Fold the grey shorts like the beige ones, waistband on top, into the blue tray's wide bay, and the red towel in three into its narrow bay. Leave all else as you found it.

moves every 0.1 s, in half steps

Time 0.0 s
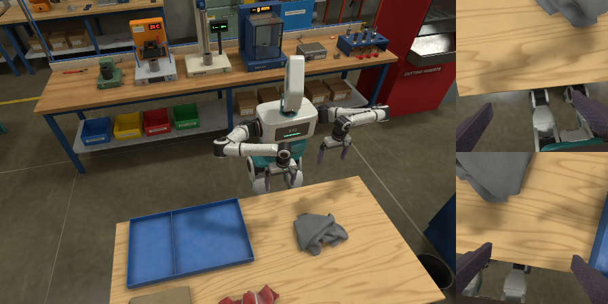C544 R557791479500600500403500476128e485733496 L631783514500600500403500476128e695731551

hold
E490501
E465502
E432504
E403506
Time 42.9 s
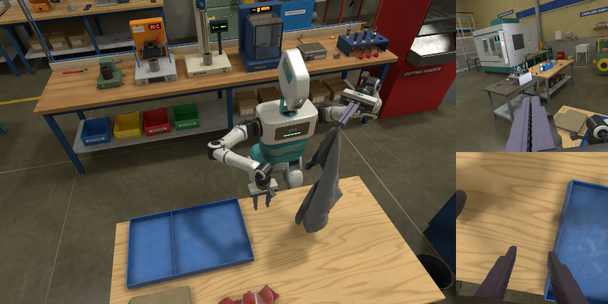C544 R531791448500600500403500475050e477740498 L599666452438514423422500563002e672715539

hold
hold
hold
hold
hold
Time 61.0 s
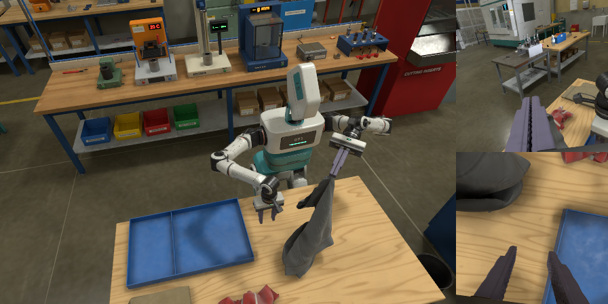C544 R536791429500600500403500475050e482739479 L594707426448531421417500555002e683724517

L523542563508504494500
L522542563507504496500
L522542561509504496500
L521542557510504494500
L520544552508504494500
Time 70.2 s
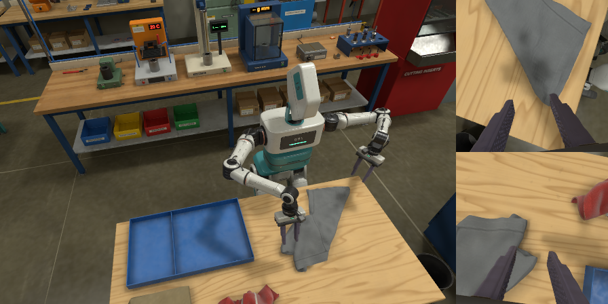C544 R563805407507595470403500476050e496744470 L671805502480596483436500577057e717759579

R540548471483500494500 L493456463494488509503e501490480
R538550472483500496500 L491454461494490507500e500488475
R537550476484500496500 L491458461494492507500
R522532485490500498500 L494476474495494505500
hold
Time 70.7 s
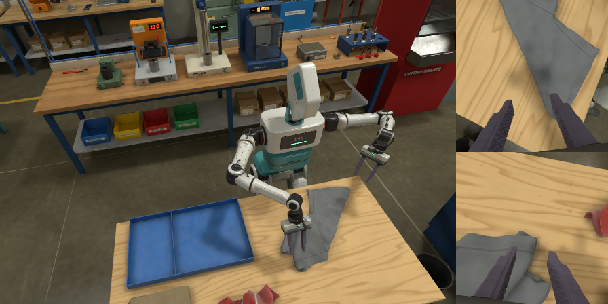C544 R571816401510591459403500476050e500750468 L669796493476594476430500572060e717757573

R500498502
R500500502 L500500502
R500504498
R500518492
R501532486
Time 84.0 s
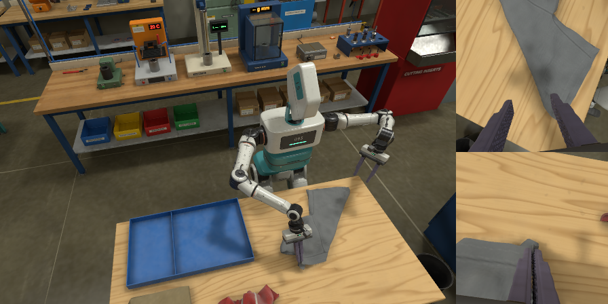C544 R574828397513590458403502475004e504758466 L669796493476594476430500572060e717757573

R508454516500500498500
R508454516499498498500
R508452516499498496500
R508450518497496495500
R509448521495494495500
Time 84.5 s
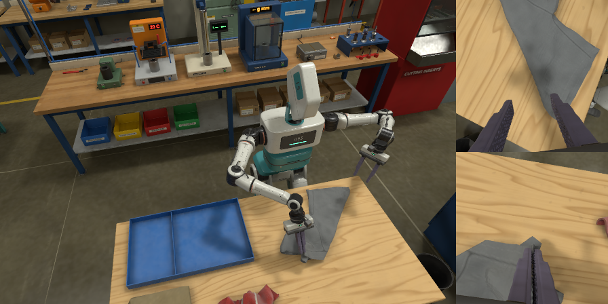C544 R577815402517588456404505473004e500752468 L669796493476594476430500572060e717757573

R511446521494492492500
R511444521494492492500
R513440524493492494500
R512440526493492494500
R514438526494492492500
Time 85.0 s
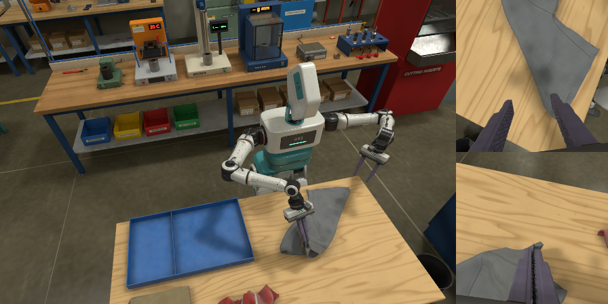C544 R580799408526584452407509465004e494747471 L669796493476594476430500572060e717757573

R512438526496492493500
R514436528496490493500
R514436528494490492500e485474513
R514436526493492494500
R514436526493492494500
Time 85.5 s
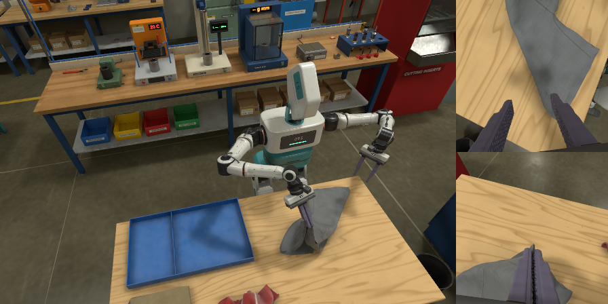C544 R584781416535579450411513457004e490741474 L669796493476594476430500572060e717756573

R514436526494492492500
R512436526494492492500
R513436524494492492500
R513438522494492492500
R513438522492492492500
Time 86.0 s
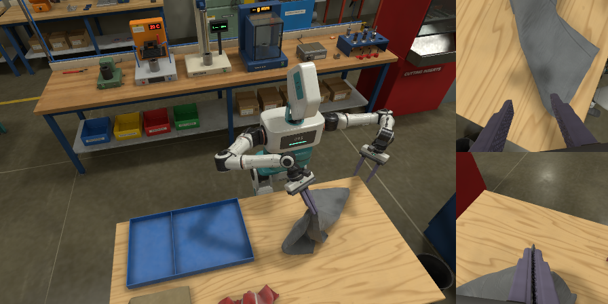C544 R587764423545573448415516449004e487737476 L669796493476594476430500572060e717756573

R513436524492492490500
R513438524492492490500
R513436522492492490500
R514438520492492490500
R514438520492492490500e495482511
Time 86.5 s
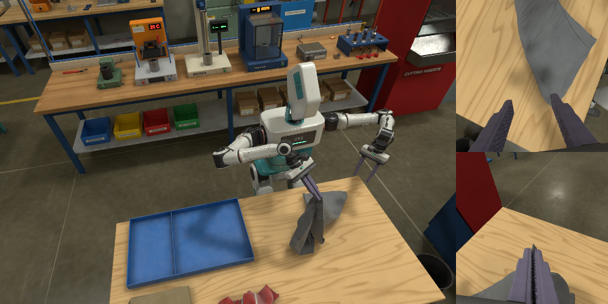C544 R591747429555564447421520442004e486733478 L669796493476594476430500572060e717756573

R513436522492490490500
R513436522492490492500
R513436522494492490500
R513436522492492490500
R513438522492492490500
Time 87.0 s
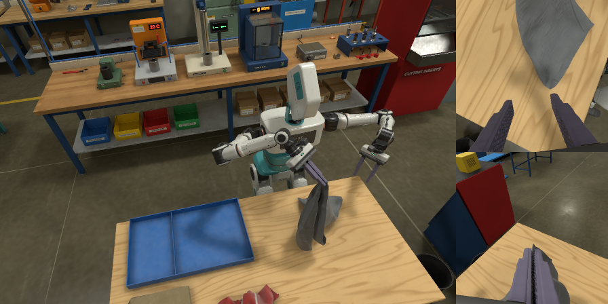C544 R594730435565555447428522434004e486729480 L669796493476594476430500572060e717757573

R514438520492492490500
R514436520492492490500
R512440517492492492500
R507462512
R503486505499498498500
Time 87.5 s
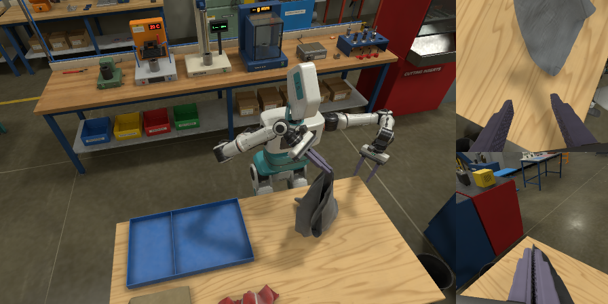C544 R597717439571548449433523429004e487726481 L669796493476594476430500572060e717757573

R500498500
hold
hold
hold
hold
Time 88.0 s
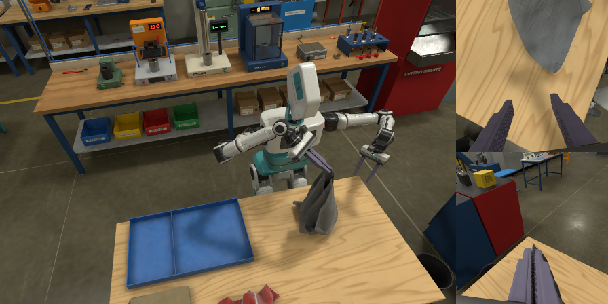C544 R597717439571548449434523429004e487726481 L669796493476594476430500572060e717757573

hold
hold
E500498
E500484
E500462
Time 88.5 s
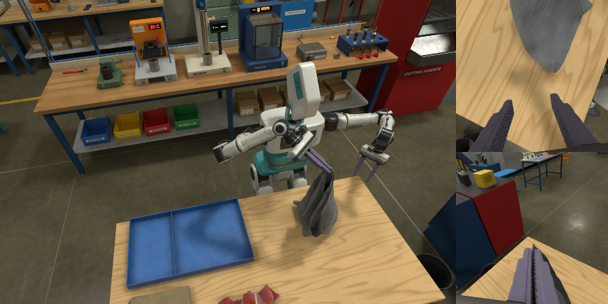C544 R597717439571548449434523429004e487726481 L669796493476594476430500572060e717757573

E500444
E500446
hold
hold
hold
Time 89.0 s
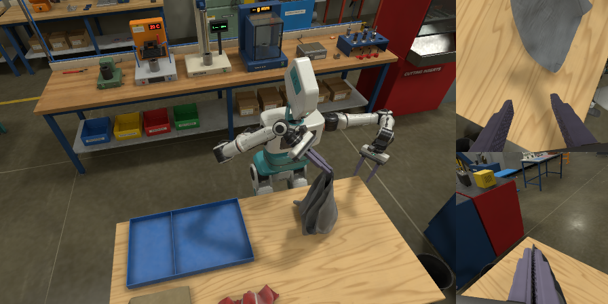C544 R597717439571548449434523429004e487726481 L669796493476594476430500572060e717757573

hold
hold
hold
hold
hold
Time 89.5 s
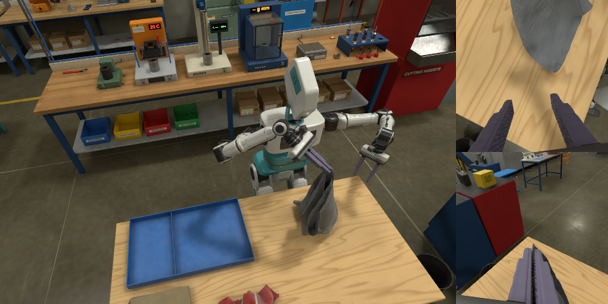C544 R597717439571548449434523429004e487726481 L669796493476594476430500572060e717757573

hold
hold
hold
hold
hold
hold
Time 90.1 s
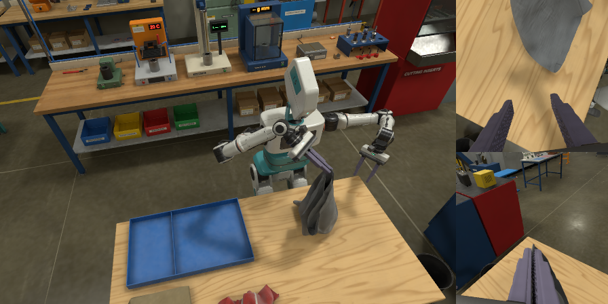C544 R597717439571548449434523429004e487726481 L669796493476594476430500572060e717757573

hold
hold
hold
hold
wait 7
R500496500e497494503 L500496500
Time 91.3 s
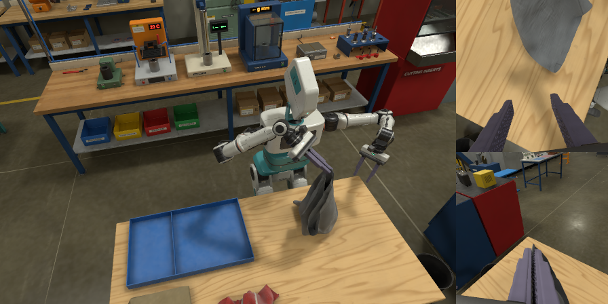C544 R597717439571548449434523429004e487726481 L669796493476594476430500572060e717757573

R500486500e497482505 L500486500e500486500
R500468502e498468501 L500470500e500472500
R500454502e500458500 L500456500e500458498
R500448500e502454500 L500448500e500454498
R500452500e502456500 L500450500e500458498
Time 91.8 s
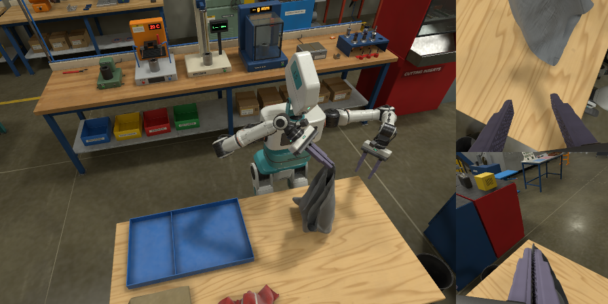C544 R597707439571548449434523429004e487717481 L669786493476594476430500572060e717748573

R500456500e500458500 L500456500e500460500
R500460500e498460500 L500464500e500460502
R500472500e494468501 L500476500e501462506
L500490502
hold
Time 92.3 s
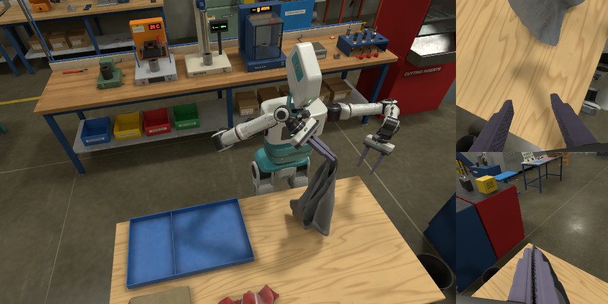C544 R597699439571548449434523429004e487708481 L669778493476594476430500572060e717739573

L500500500
hold
hold
hold
hold
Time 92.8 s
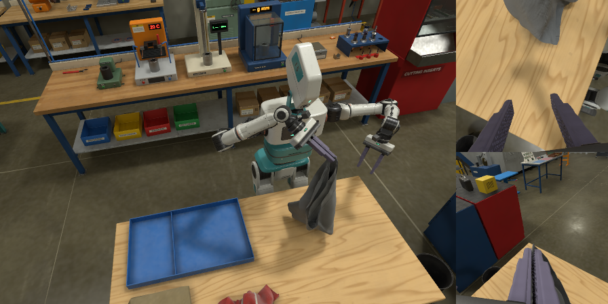C544 R597699439571548449434523429004e487708481 L669778493476594476430500572060e717739573

hold
hold
hold
hold
hold
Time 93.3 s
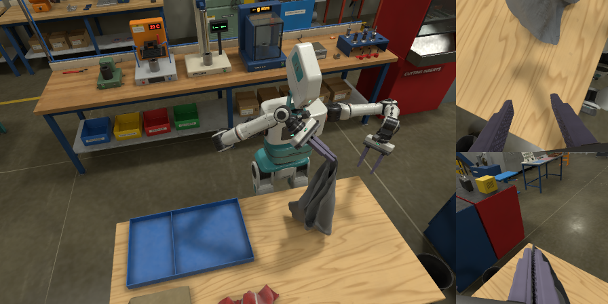C544 R597699439571548449434523429004e487708481 L669778493476594476430500572060e717739573

hold
hold
hold
hold
hold
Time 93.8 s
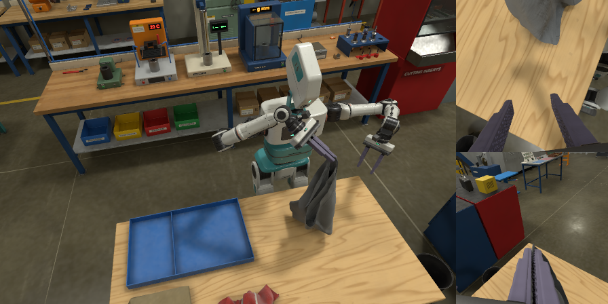C544 R597699439571548449434523429004e487708481 L669778493476594476430500572060e717739573

hold
hold
hold
hold
hold
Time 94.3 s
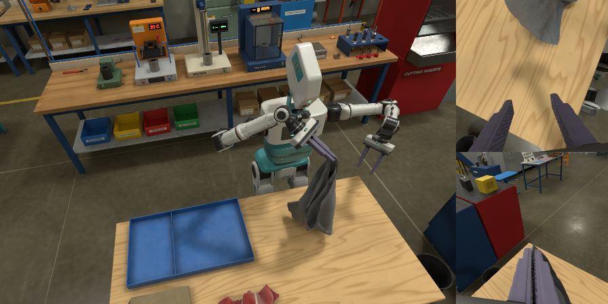C544 R597699439571548449434523429004e487708481 L669778493476594476430500572060e717739573

hold
hold
hold
hold
hold
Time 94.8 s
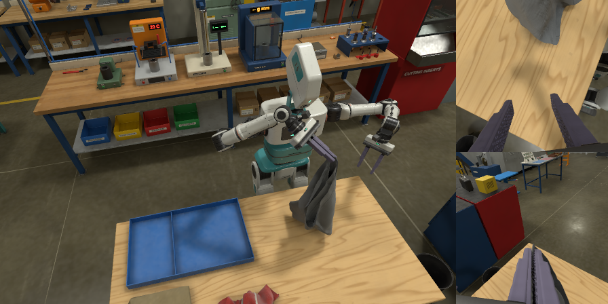C544 R597699439571548449434523429004e487708481 L669778493476594476430500572060e717739573

hold
hold
hold
hold
hold
